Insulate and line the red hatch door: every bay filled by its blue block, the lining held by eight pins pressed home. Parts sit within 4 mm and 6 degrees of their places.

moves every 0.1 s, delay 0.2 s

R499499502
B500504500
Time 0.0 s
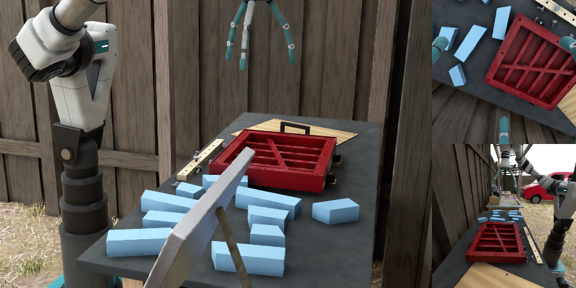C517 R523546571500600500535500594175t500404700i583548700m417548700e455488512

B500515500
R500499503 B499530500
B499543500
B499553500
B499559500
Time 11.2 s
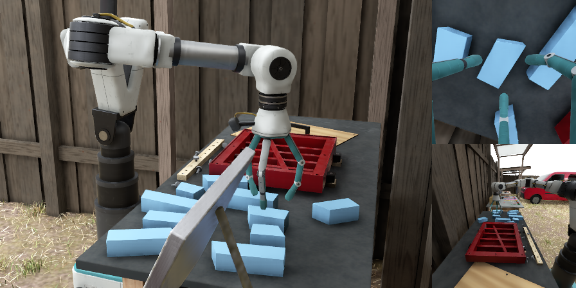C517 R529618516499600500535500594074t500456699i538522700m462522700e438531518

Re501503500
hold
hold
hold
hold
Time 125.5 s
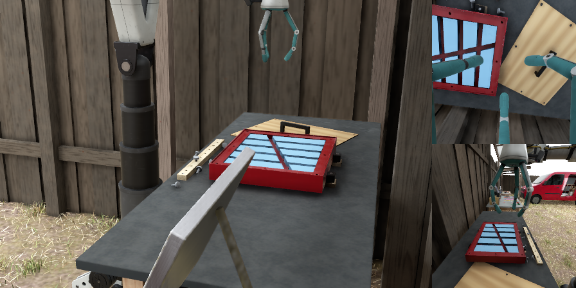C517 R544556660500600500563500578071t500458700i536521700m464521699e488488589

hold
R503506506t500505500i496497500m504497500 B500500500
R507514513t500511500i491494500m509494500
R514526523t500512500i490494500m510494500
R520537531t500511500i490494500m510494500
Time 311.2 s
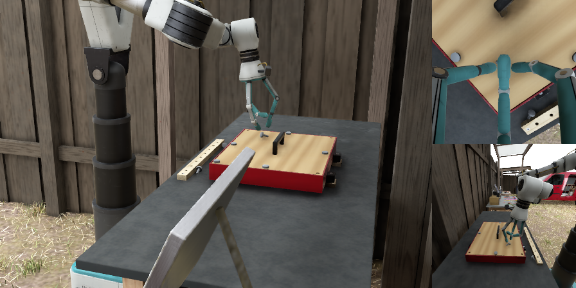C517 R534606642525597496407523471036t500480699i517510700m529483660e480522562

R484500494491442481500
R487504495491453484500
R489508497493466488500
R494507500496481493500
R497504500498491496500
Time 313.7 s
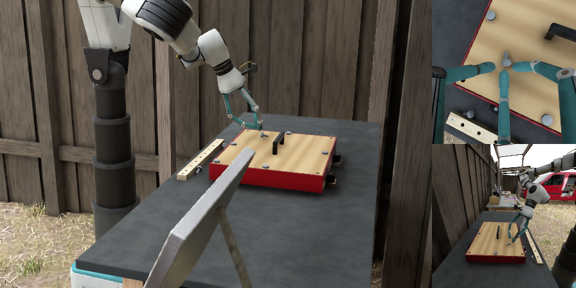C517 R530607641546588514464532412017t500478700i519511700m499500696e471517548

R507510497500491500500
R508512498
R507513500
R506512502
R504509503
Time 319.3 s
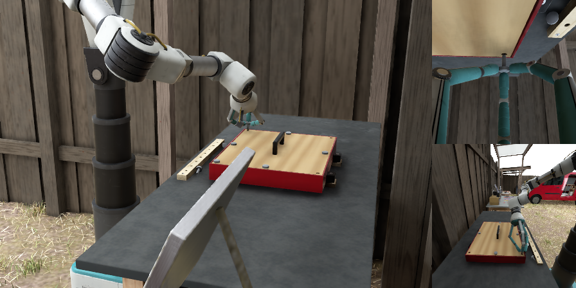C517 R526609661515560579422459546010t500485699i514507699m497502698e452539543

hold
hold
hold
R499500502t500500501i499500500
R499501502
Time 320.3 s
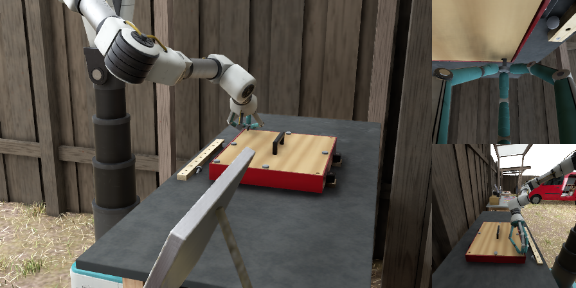C517 R526611661515560579422459546010t500484701i513509700m497502698e452540543

hold
hold
R499505501
R499509500
R499509500
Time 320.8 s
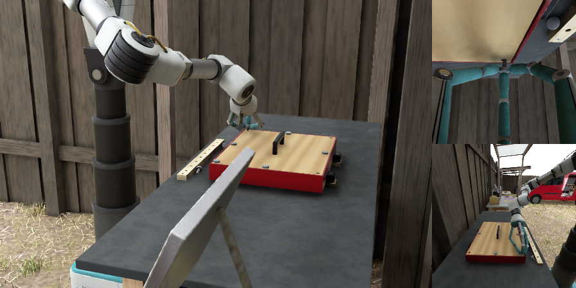C517 R526611661515560579422459546010t500485700i513509700m497502698e452540543

Rt500499499i502498500
R498505500499500501500t500498499i504496500m504498498
Ri506494500m507497497
Ri502499500m512495495
Rt500499501m516494494
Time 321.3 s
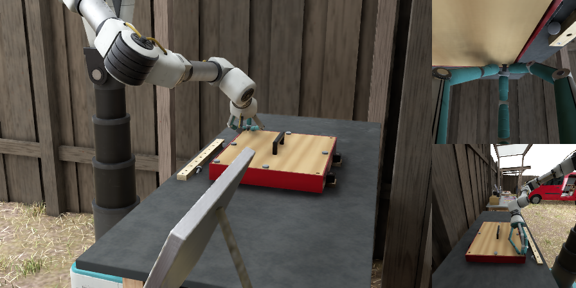C517 R526613661515560579422459546013t500484699i514506699m493503699e452541544

Ri501502501m520492491
Rt500501502i500503502
Ri499504502
Rt500501500i497503500
Ri498500499
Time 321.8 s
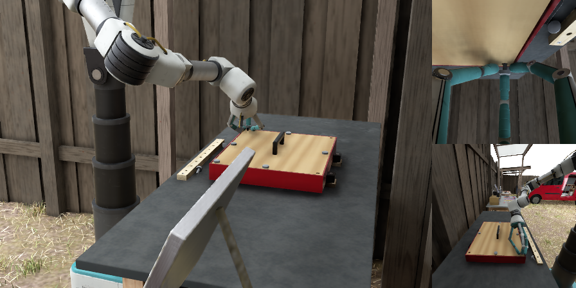C517 R526612661515560579422459546012t500485701i515509701m497503697e452541544

Rt500499499i498497498
Rt500499498i498494497
Rt500499498i498492496
Ri497491496
Rt500501501
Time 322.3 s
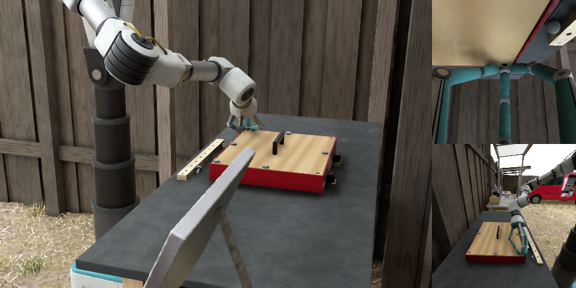C517 R526612661515560579422459546010t500484698i514508699m499501696e452541544

Rt500502502i496492498
hold
Ri498502502
Rt500501499i497503503
Ri497501502m510495496
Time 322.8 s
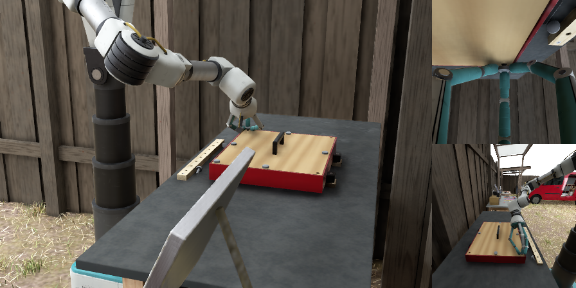C517 R526612661515560579422459546010t500485700i514509700m500502696e452541544

Rt500499500i500498499m503498499
Ri502497498m500499500
Rt500498501i503498498m499500500
Rt500497501i503499499m499500500
Rt500495501i503500499m498501500
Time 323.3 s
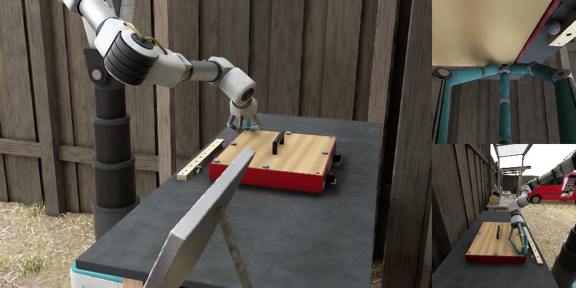C517 R526613661515560579422459546011t500485699i515509700m499502696e452541544

Rt500491501i506502500m492504501
Rt500491500i508503500m485508502
Rt500491501i508503501
Rt500491501i508503501m493503502
R500502500t500491502i509503502
R500497500498501501500t500490502i506502501m499500501
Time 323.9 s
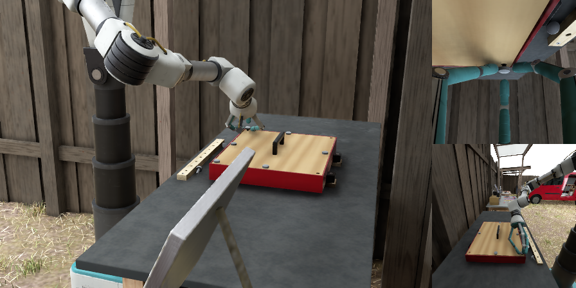C517 R526613661515560579422459546026t500483698i518512698m484510698e452541544

R500491501494500502500t500489502i499499500
R500486504480500504500t500490503i495498500m499500500
R500483509466499507500t500493502i494497500
R502481512454500509500t500500501i494498500
R503482513448501509500t500506499
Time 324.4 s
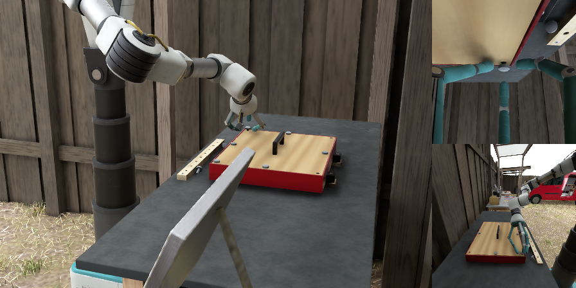C517 R525611661512569572423462550036t500472701i523512700m482510699e458536545

R504483512447501508500t500507499
R503485511450501508500
R502487508463501506500
R500491505478500503500
R499495501490500501500
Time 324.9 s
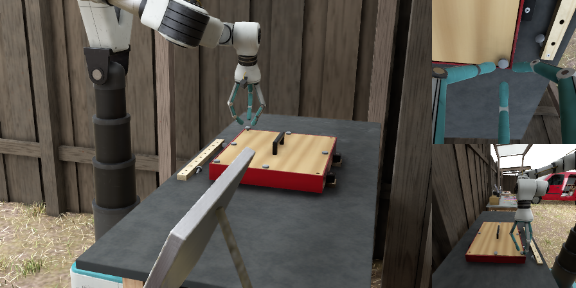C517 R526607662502599513426492566029t500479700i518511700m482510699e487518574

hold
hold
hold
R499501501t500506499i496497500m504498500
R499503500t500512499i491494500m509495500
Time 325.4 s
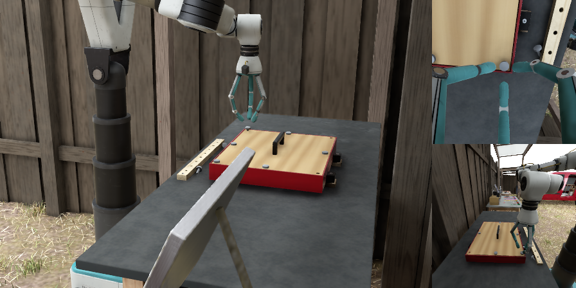C517 R526606661500600500426500567029t500479700i518511700m482510699e489516578

R499505500t500502500i499499500m501499500
R499506500t500509497i488493495m512493495
R499506501t500502500i498499500m502499500
R499507501t500503501i498499501m502499501
R500507501t500500501i501500502m500501502
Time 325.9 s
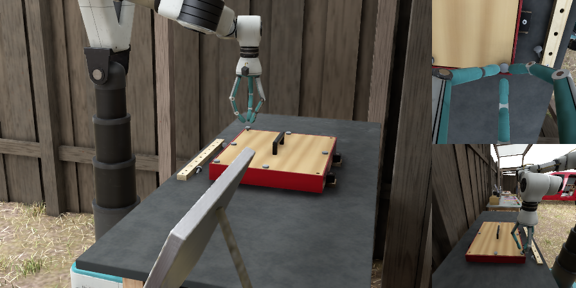C517 R526608661500600500426500567004t500491698i507504697m493504697e489517578

R500508501t500511496i485491494m515492494
R499508502t500501500i499499500m501500500
R499508502t500505498i492496497m507496497
R499509502t500501500i498499499m502499500
R499510502t500498501i502502501m498501501
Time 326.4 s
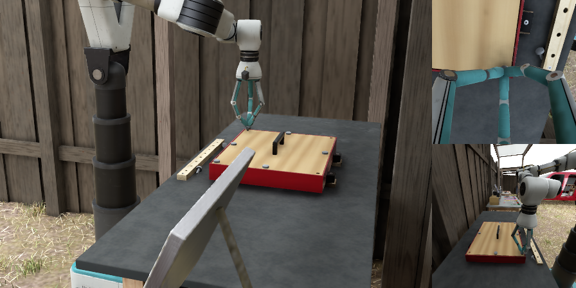C517 R526611661500600500426500567001t500493698i506503698m494503698e489519579

R499515501i503502502m497501502
R499518500m498501502e499506502
R499518500t500503499i497499500m503498500
R499513500t500506498i494497499m505497499
R499508500
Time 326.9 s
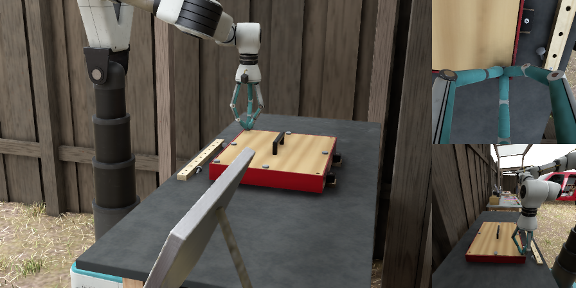C517 R526613661501600500426500567000t500492699i506502697m495503697e489520580

R499503500
R499502500i495498499
hold
hold
R497494498
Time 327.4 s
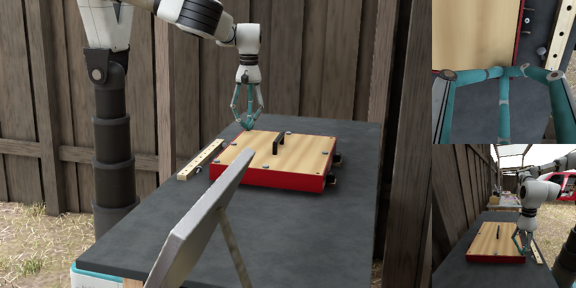C517 R526613661500600500426500567000t500493699i505502697m496503697e489519580

R495487495500499500500t500501499i499500499m501499499
R492480488500496501500t500494501i505504501m495503501
R487478482500491501500t500490501i509506502m490506502
R482481473500484502500t500491501i509506502
R478485465500476502500
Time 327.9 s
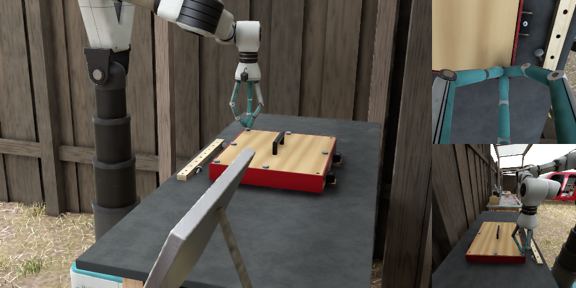C517 R524608658500600500423500564011t500487699i510506699m490505699e488516575

R472490456501466504500i502501500m498501500
R466494447501458505500
R461497438502450506500
R457499432503445506500e461479441
R454499429505442506500e455478441
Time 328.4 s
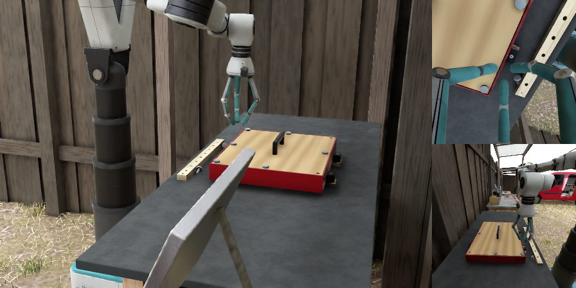C517 R514604642496600500405496529022t500482699i515509699m485509700e480510557

R454500429506442506500
R457501435506446506500
R463504443506452505500
R470509455505461504500
R478514466504469504500
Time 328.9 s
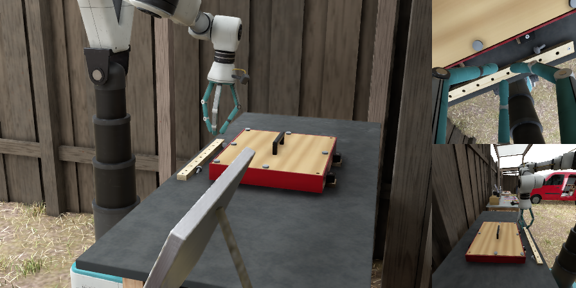C517 R496605614488599501412490454022t500482699i515509699m485509700e462503536

R486521479503477503500
R492528489502483502500
R495531496501489501500
R496529499500493501500
R497520501
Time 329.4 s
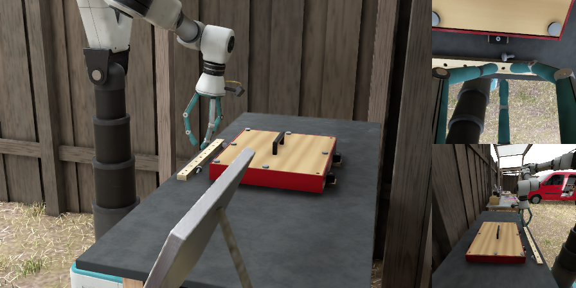C517 R489612602483599501435490424022t500482699i515509699m485509700e455506531

hold
hold
hold
hold
Rm512493498
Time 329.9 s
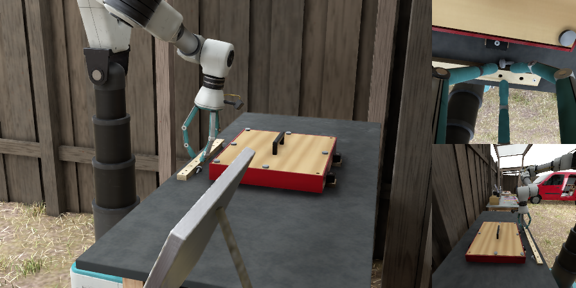C517 R488619602482598500439489422022t500482699i515509699m485509700e456508532

Rm519489492
Rm519489492
Rm514492492
Rm510494492
Rm507496493
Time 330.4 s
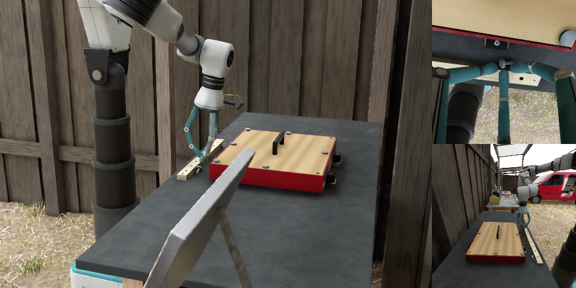C517 R488619602482598500439489422016t500482699i515509699m507496691e456509532

Rm506497493
hold
hold
R499506501500503499500e498501499
R498512502500505499500
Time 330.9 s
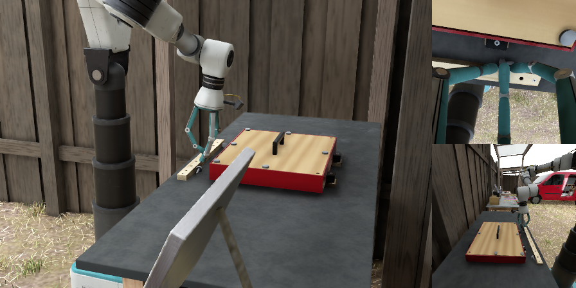C517 R488619602482598500439489422023t500482699i515509699m516491681e456509532

R497515502500505500500
R497514502
R497513501
R497511501
R498508501
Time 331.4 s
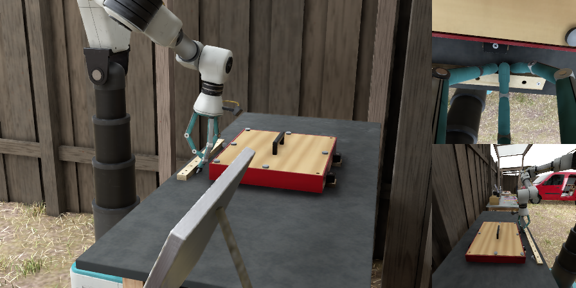C517 R487624602482598501435489425023t500482699i515509699m516491681e456511533

hold
hold
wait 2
Rt500503501i497498501
hold
Rt500503501i497498501
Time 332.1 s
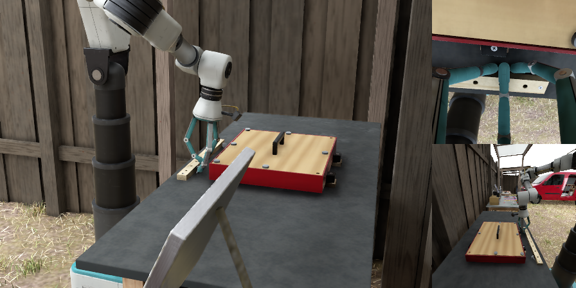C517 R487627602482598501435489425022t500483700i515508700m516491681e456512533

Rt500505500i496498501
Rt500505500
Rt500506499i495497499
Rt500505499i493496498
Rt500507498i493495497
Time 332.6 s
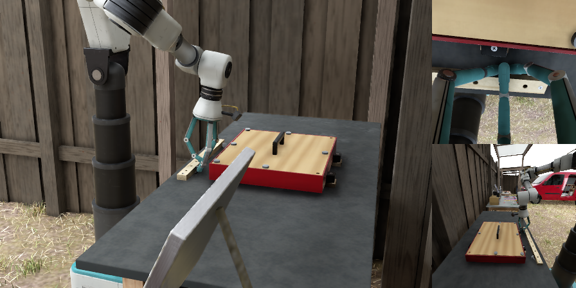C517 R487626602483598501435490425014t500490701i510506701m516491681e456512533

Rt500508497i493495497
Rt500509497i493494497
Ri494493497
hold
Ri495491497
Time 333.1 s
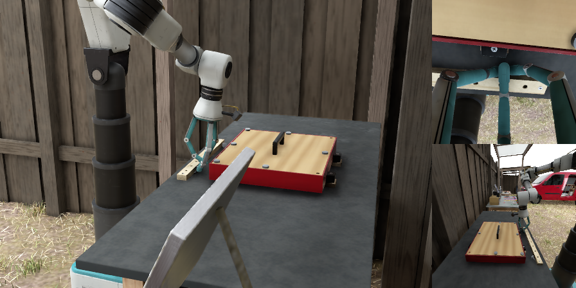C517 R487627602483598501435490425012t500493700i509507701m516491681e456512533

hold
R499496501
R502490500
R504480499500501500500
R507470499500504499500
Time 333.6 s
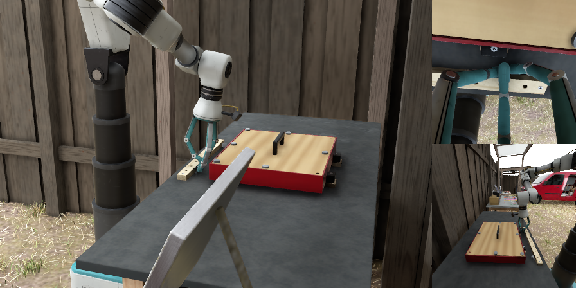C517 R487626602483598501435490425012t500493700i511505701m516491681e456512533

R507464499500506499500
R506463499500508500500
R507467500500508500500
R511473501500507500500
R518480502500507500500
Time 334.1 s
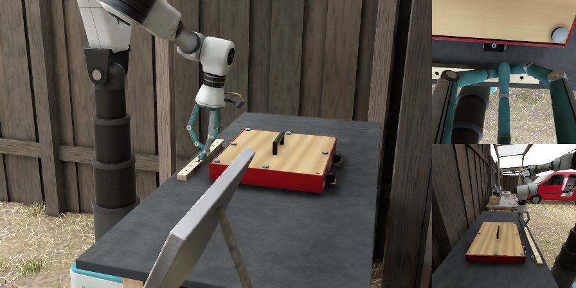C517 R489615601483599503430490429012t500494699i511506701m516491681e454505530

R525485503500508501500
R534491503499510501500
R542495504499511500500
R550498504500513500500e523499517
R556501505500514500500e526502521
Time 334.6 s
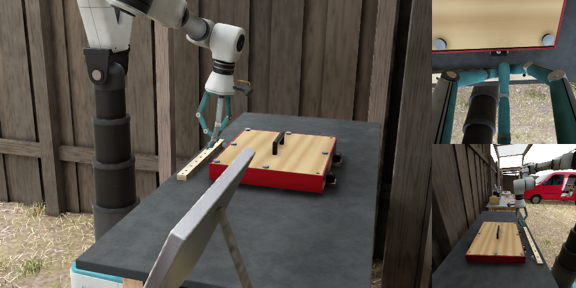C517 R499608602483598505422490438012t500494699i511506701m516491681e458503533

R555502504500512500500e526502522
R547503505500508499500
R533504504500505499500
R518505503
R507506501
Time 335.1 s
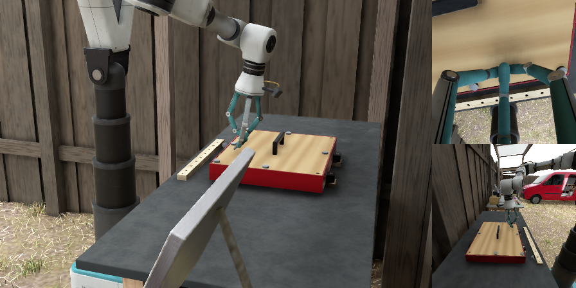C517 R519609603484598507414489451012t500494699i511506701m516491681e468504541

R502506500
R500504501
hold
hold
R499500501
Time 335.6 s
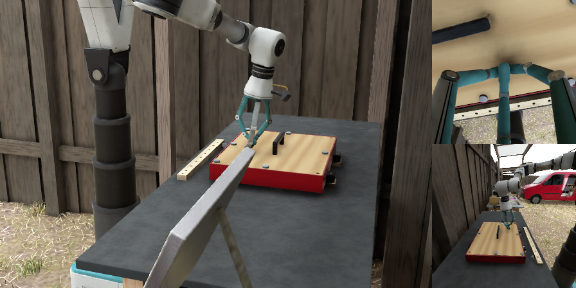C517 R523611603484598508413490452012t500494699i511506701m516491681e469505543

hold
hold
Rt500497499i504502500
Ri503502499
Ri503502499
Rt500496500i504502500
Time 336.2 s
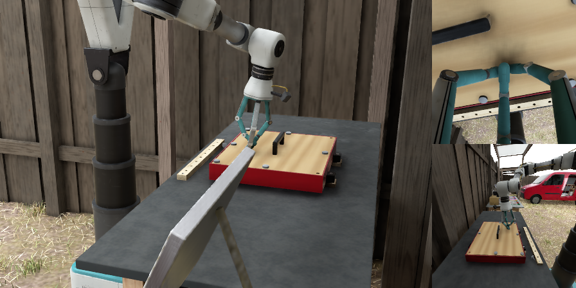C517 R523612603484598508413490452015t500491699i513507700m516491681e469505543

Rt500495500i504502500
Rt500495501
Rt500494501i501501499
Rt500494501
hold
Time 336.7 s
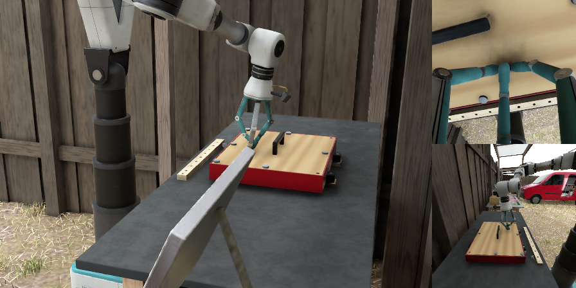C517 R523612603484598508413490452024t500483699i517510700m516491681e469505543

hold
hold
R500493502497506501500
R501488502494514501500
R502486504489527502500
R502487505485538502500e514490513
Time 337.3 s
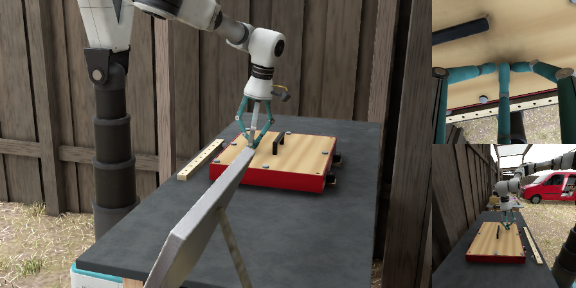C517 R523610603484599506410488457026t500480700i517510700m516491681e470505543

R502489506482546502500e517490517
R503491506480550501500
R503492508479551499500
R504493508478551497500
R504494509478551495500e519496524
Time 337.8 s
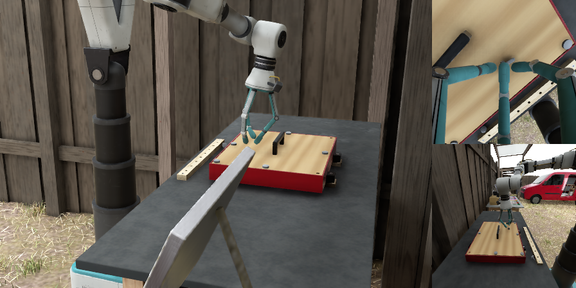C517 R524606604482598493403483518026t500480700i517510700m516491681e476501550

R505495510478551494500e519496526
R505497511478551492500e520498529
R506499511478549491500e518500529
R504504509482539492500
R502507507487527494500
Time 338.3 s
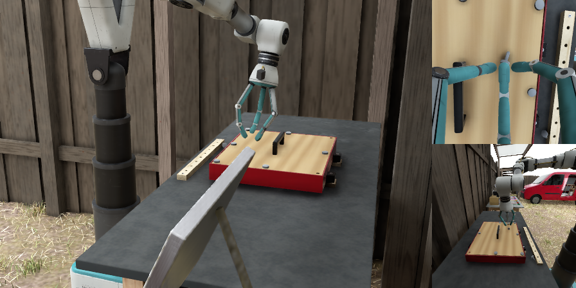C517 R526605607479595477438506579026t500480700i517510700m516491681e484500561

R501507504493515496500
hold
hold
hold
hold
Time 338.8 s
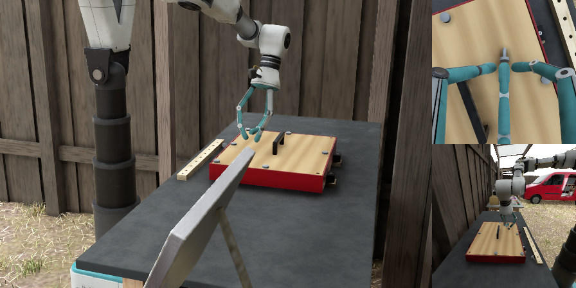C517 R527607608478593471460518590026t500480700i517510700m516491681e486502565

Rt500498500i502501500m490505508
Rm490506508
Rm491505508
Rm493504506
Rm494503506
Rm494503505
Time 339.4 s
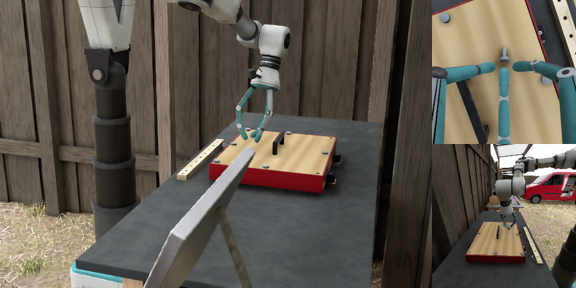C517 R527607608478593472460518590020t500478700i519511700m505497691e486502565

Rm496503504
hold
Rm499501501
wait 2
R497504499
R494509496500499501500
R493513495
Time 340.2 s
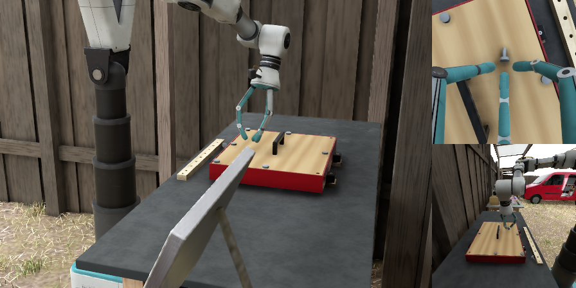C517 R526607607478593472460518590018t500478700i519511700m497502698e486502565

R494513495
R495512496
R496511497
hold
R498504500
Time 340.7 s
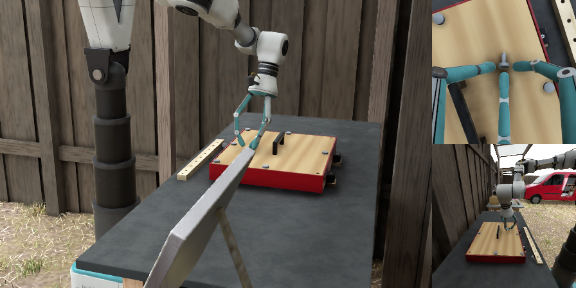C517 R524613605478593471459518589018t500478700i519511700m497502698e485505564

hold
hold
hold
Rt500506500i494497500
hold
hold
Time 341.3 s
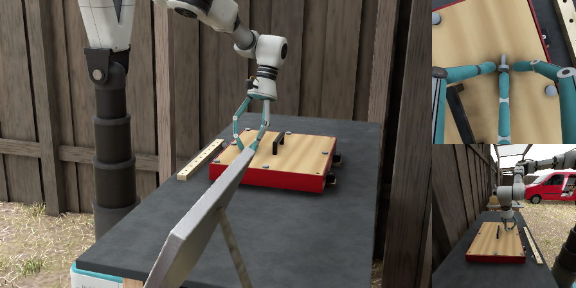C517 R524614605478593471459518589016t500480700i518510700m497502698e485506564

hold
Rt500502499i498498500
Rt500503499
Rt500504499i497497499
Ri497496498
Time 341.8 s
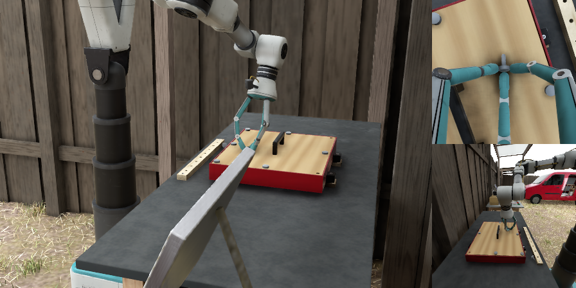C517 R524614605478593471459518589011t500484699i514509700m497502698e485506564

Ri497495498
Ri497495498
hold
hold
R500492502
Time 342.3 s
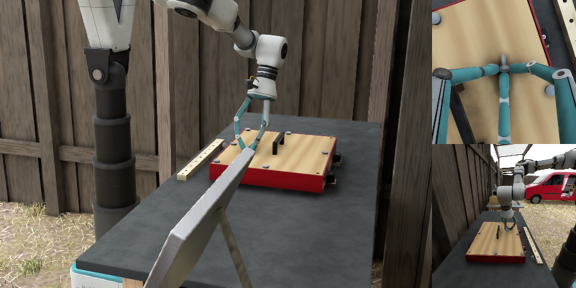C517 R524614605478593471459518589010t500485700i514508699m497502698e485506564

R501485503500500499500
R501475504502500498500
R500469503505500496500e493480484
R502470499509499495500
R506474491512499492500
